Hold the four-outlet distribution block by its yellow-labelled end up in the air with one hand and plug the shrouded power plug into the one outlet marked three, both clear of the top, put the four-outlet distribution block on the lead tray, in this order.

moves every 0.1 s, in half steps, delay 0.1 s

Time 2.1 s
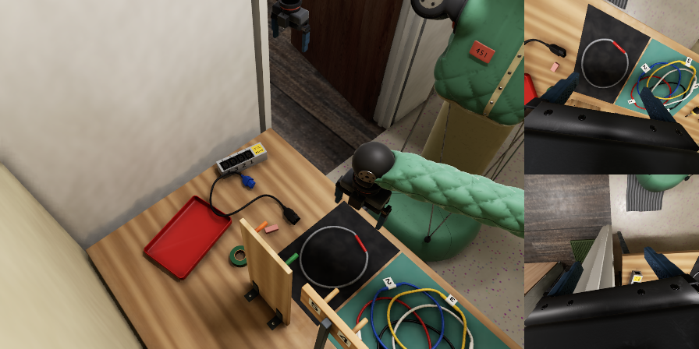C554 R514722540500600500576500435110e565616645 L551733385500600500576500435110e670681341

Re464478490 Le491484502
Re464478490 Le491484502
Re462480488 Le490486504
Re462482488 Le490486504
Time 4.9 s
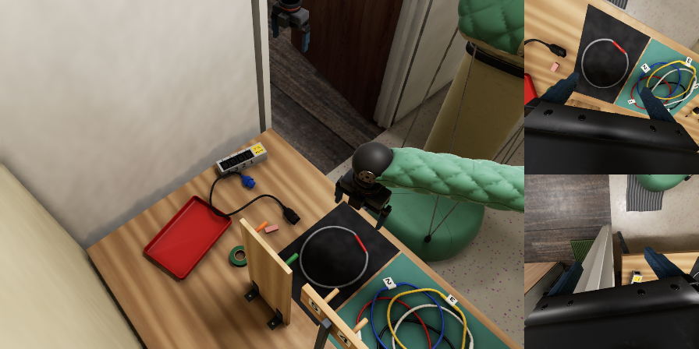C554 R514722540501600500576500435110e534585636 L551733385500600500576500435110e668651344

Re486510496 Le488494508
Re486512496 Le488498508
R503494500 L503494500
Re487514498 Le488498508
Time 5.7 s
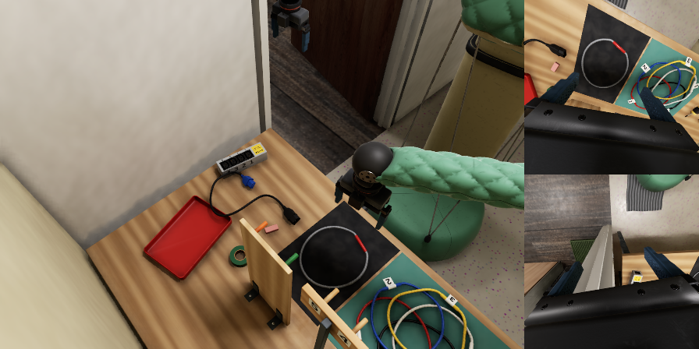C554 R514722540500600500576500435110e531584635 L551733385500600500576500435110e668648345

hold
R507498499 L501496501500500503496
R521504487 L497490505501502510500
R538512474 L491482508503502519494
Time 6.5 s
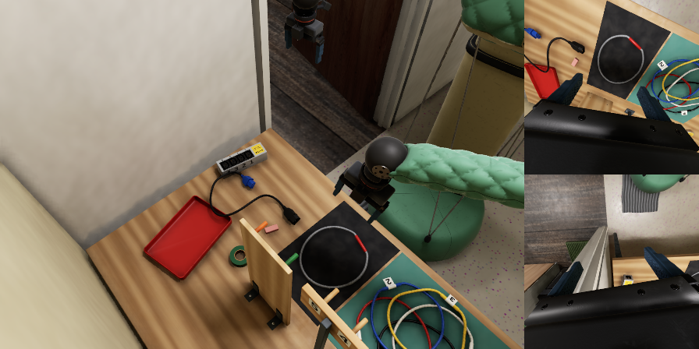C554 R526728530500600500576500435110e526597634 L547729388479598505571519433098e675650343

R530542435495508507500 L479478516505504536500
R511548428494512508497 L479478513505504536495
R493550429492514509500 L479480513505504536500
R481548431491516511492 L481482515505506536494
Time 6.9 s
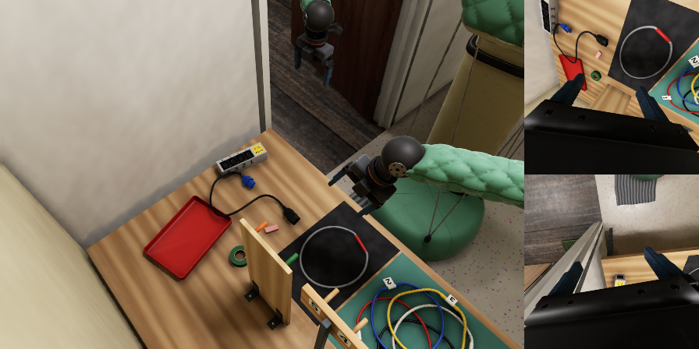C554 R531738515495600497571501429110e520623630 L542724391454588509562539432093e683655342

R475548431491516511500 L482482513505506536500
R474548429491516511495 L482484516505504536500
R473548431489518512500 L482484516504502537500
R471548429491518514496 L482488513504504537494
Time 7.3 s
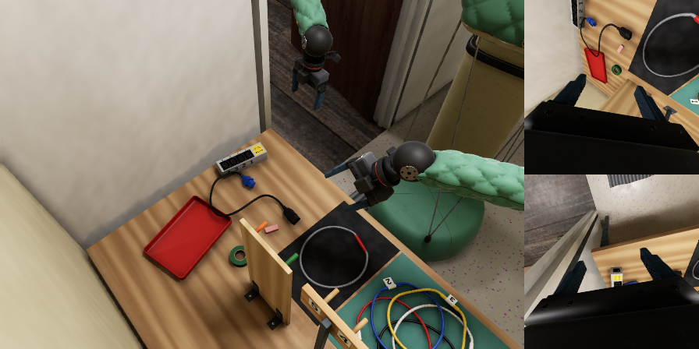C554 R525750500487599491561501421097e518646623 L537721394433573514546556431087e691663342

R473548431491516514500 L481488515504504537500
R474546432491516511497e504590448 L481492515502502536500
R478540442492514509500 L484494515504502537500
R483528457494510508500 L485494513502502536494
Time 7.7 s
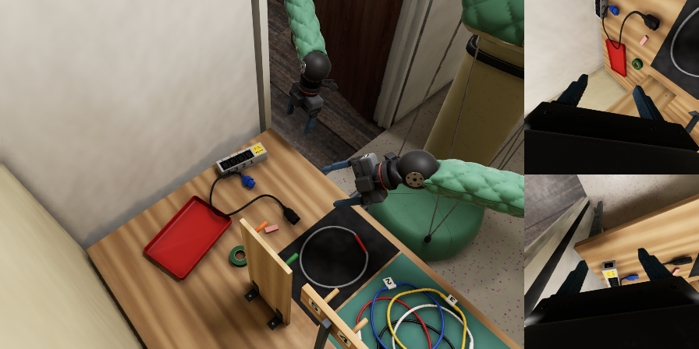C554 R518761485478597487550500414090e519667613 L532719397417552518528568432081e697676346

R491516475495506507500 L489496512501502531500
L491496511501502526500
L497496505501500516500
hold
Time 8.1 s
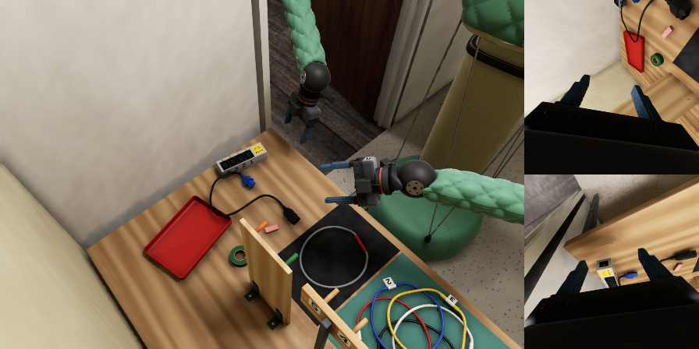C554 R516764480474596486547500412090e520674608 L529719399408534520512573433075e701690353

L503498500
hold
hold
hold
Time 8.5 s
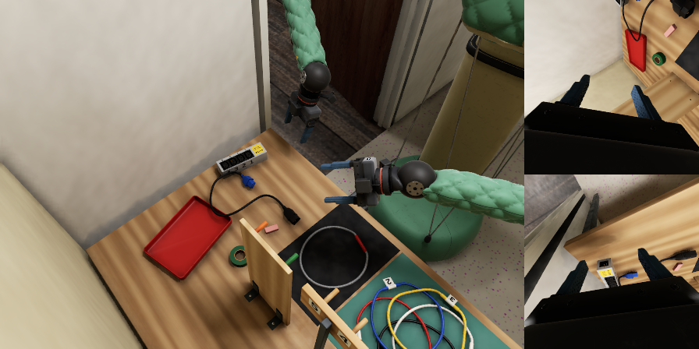C554 R516764480474595486547500412090e520674608 L529719399408533519512573433075e702692355

R504494502 L504494502
R504492502 L505492503
hold
hold
hold
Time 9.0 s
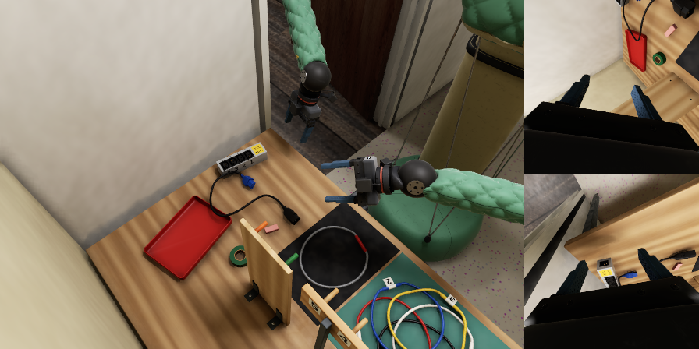C554 R516764481474595486547500412090e520674609 L529719400408533519512573433075e702692355

hold
Re514528498
Re527544506
Re532550506
Re532550503
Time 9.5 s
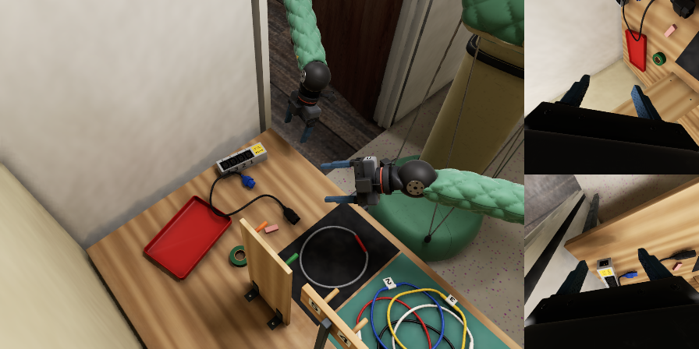C554 R516764480474596486547500412090e523678610 L529719399408533519512573433075e702692354

Re535552503
Re537554502
Re540556499
Re543558497
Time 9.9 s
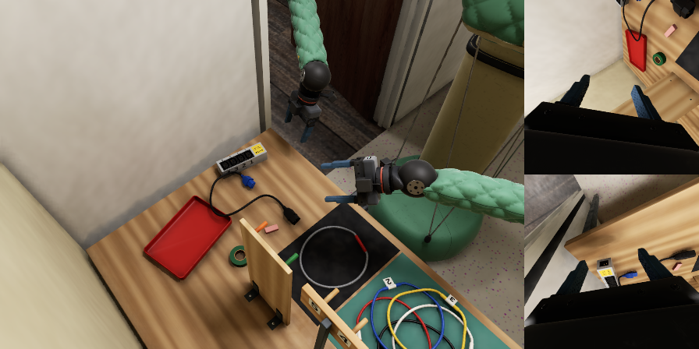C554 R516764480474596486547500412090e530687612 L529719400408533519512573433075e702692354

Re545560497
Re548560494
Re551562491
Re554564489
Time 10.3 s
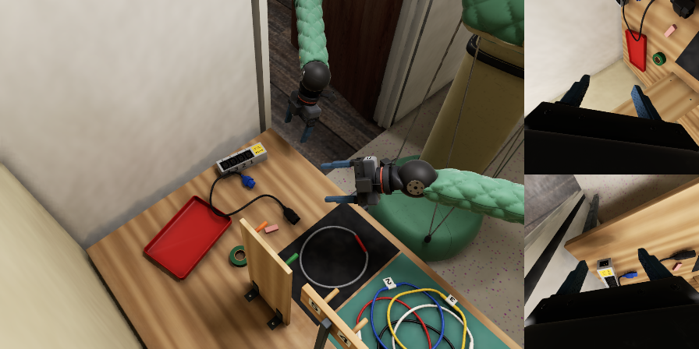C554 R516764480474596486547500412090e540699614 L529719400408533519512573433075e702692354

Re556564485
Re556562482
Re559562479
Re561562475
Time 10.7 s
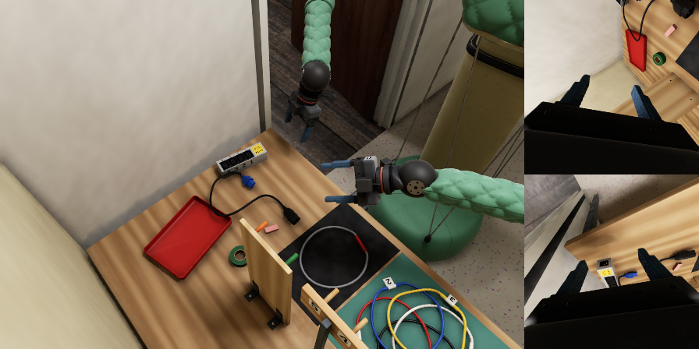C554 R516764480474596486547500412090e553711613 L529719400408533519512573433075e702692354

Re563560471
Re561560467
Re564558464
Re565556458
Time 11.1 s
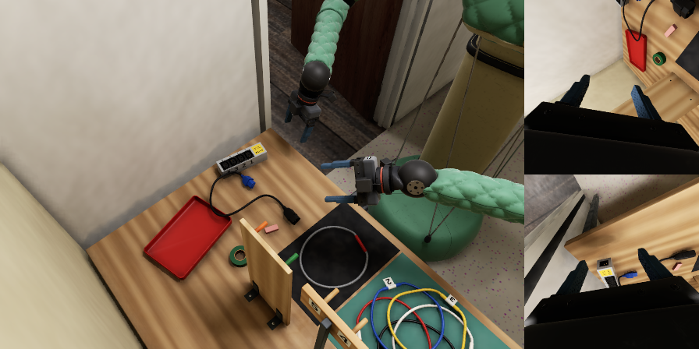C554 R516764480474596486547500412090e567724609 L529719400408533519512573433075e702692354

Re563552457
Re562550452
Re562548450
Re561544448
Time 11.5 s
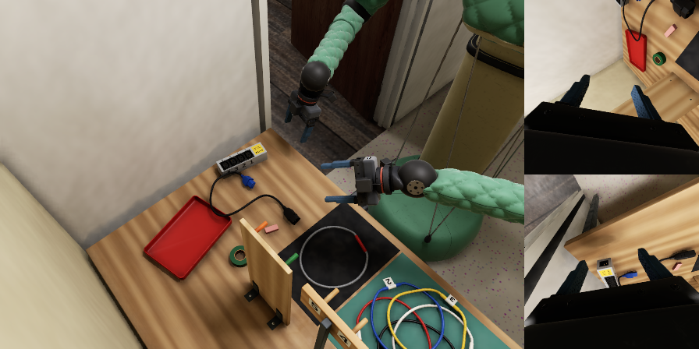C554 R516764480474596486547500412090e582735601 L529719400408533519512573433075e701692355

Re560542444
Re560538441
Re559536437
Re559534434
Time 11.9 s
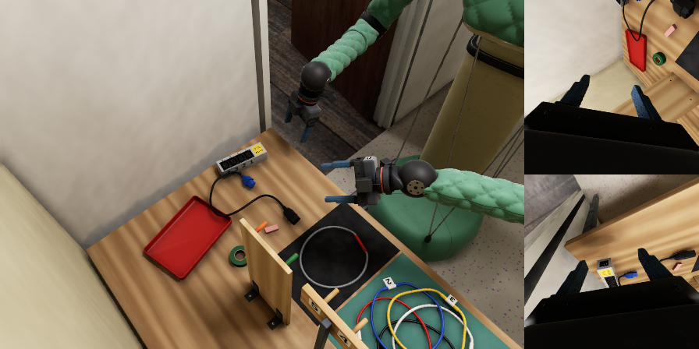C554 R516764480474596486548500412090e597744591 L529719400408533519512573433075e701692355

Re556530431
Re555526429
Re552522429
Re549520426
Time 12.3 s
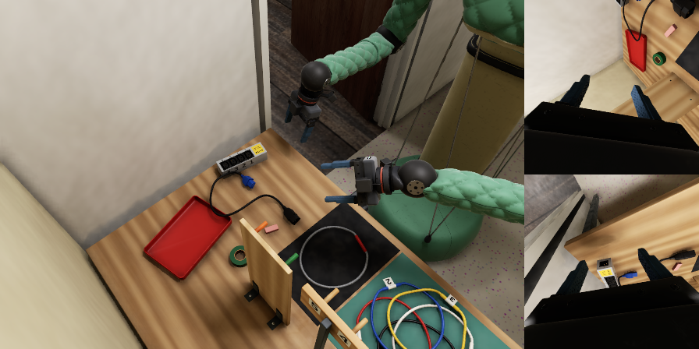C554 R516764480474595486547500412090e611750578 L529719399408533519512573433075e701692355

Re550518423
Re547514423
R503498503e539510430
Re521504454
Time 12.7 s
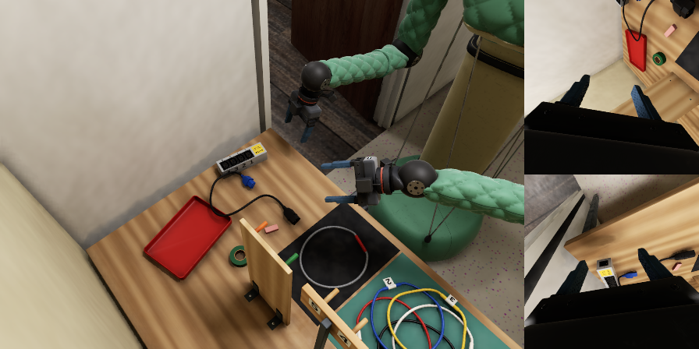C554 R516764480474595486548500412090e623754563 L529719399408533519512573433075e701692355

hold
hold
hold
R479498492501500499500
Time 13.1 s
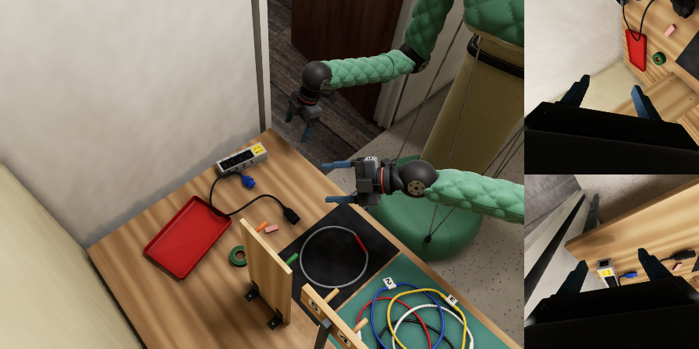C554 R516764480474595486547500412090e627754558 L530719399408533519512573433075e701692355

R454498482
R431498474
R419500470
R412502471500500497500
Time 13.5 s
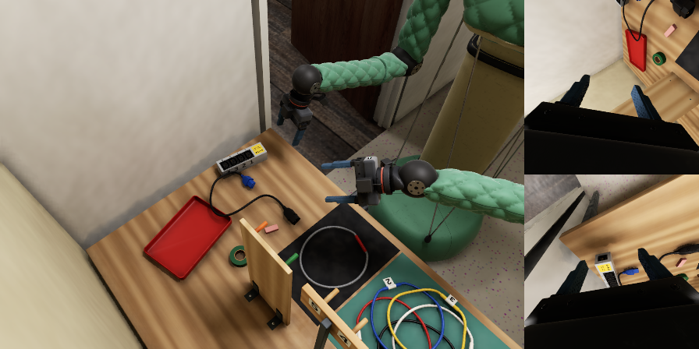C554 R507764477474596487547500412090e618754553 L529719399408533519512573433075e701692355

R412506477500500497494
R412510482
R416514490500500500486
R428512492
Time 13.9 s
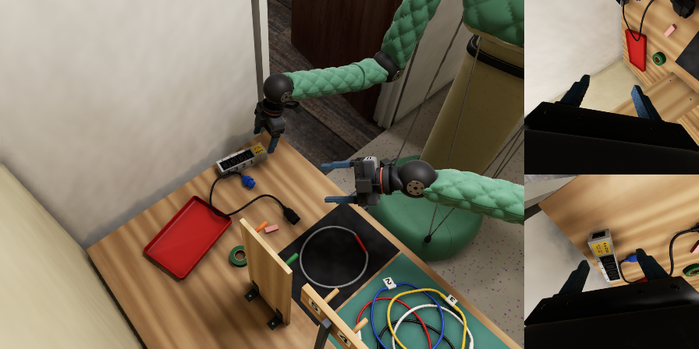C554 R487766471476596487547500412084e600752546 L529719399408533519512573433075e701692355

R446510494
R470504497
hold
hold
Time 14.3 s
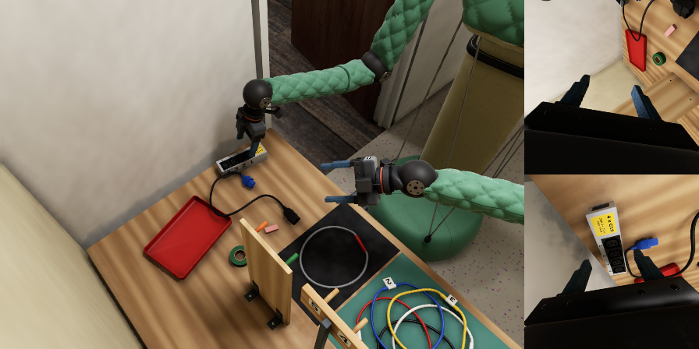C554 R474769470477596487547500412076e591750542 L529719399408533519512573433075e702692355

hold
hold
hold
R497538497501500499492
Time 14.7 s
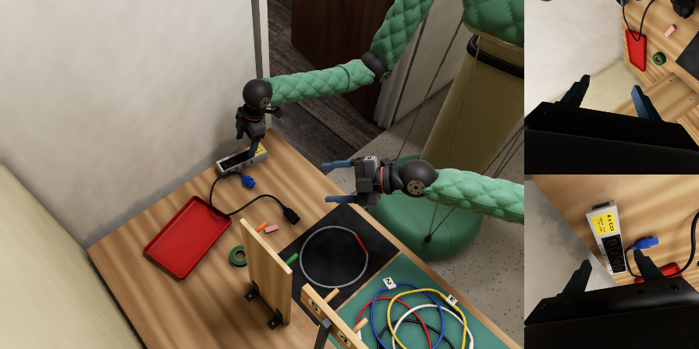C554 R475769470476596487547500412076e591750542 L529719399408533519512573433075e702692355

R492576494
R491576492
R492558494
R496534496
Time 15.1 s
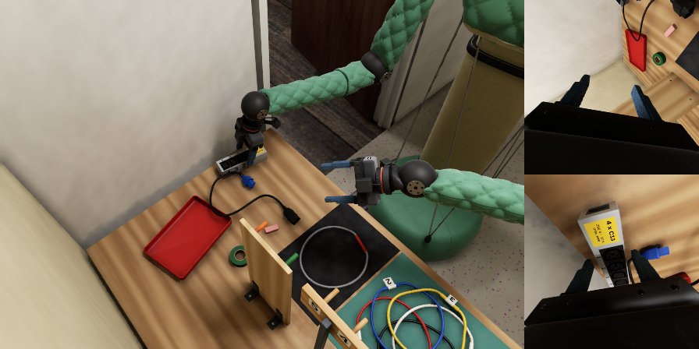C554 R473782469477597488547500412068e591750542 L529719399408533519512573433075e701692355

R500512500
hold
hold
R501496499500500500460
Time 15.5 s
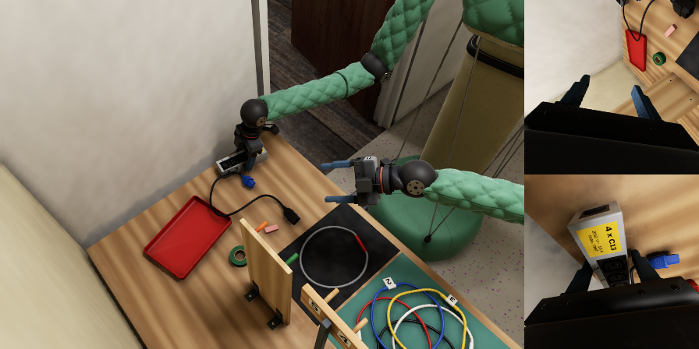C554 R472787468477597488547500412068e591750542 L529719400408533519512573433075e702692355

R501496499500500500460
R501496499500500500460
R501496501500500500490
R501496501500500500490
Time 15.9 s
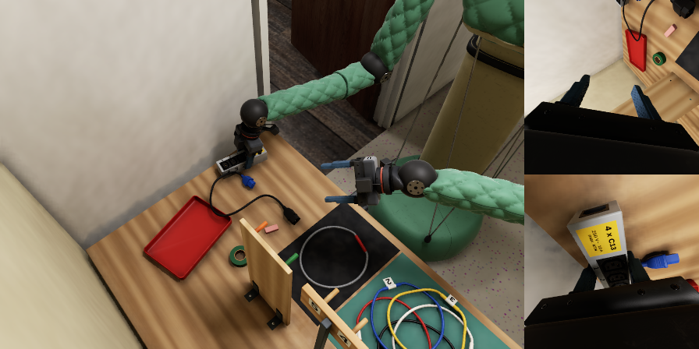C554 R472787468477597488547500412050e591750542 L529719399408533519512573433075e702692355

R501496501500500500490
R503496500
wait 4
R503470500 L500500503
R503442500 L494500503
R503416495500504500500 L490500504
R505406488497508497500 L487502504
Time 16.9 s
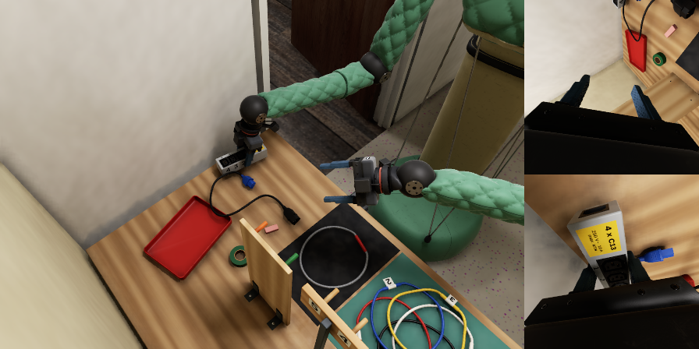C554 R472782468477597488547500412050e590750542 L528719400408533519512573433075e701693355

R512420468493516493500 L487504504
R517446450489526488500 L487504504
R519464440489530485500 L488502505
R519472440489530485500 L487502504
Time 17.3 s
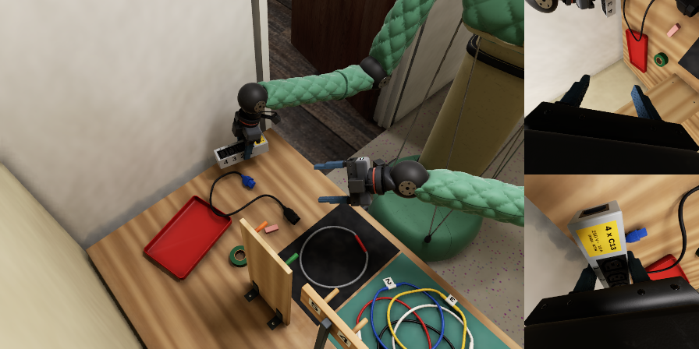C554 R474766462481597486536493407050e589748532 L525720400408533519512573433075e697693356

R520472442488530487500 L487504504
R519474443489530488500 L487502506
R519474443489530488500 L487500506
R519474443488530487500 L487502506
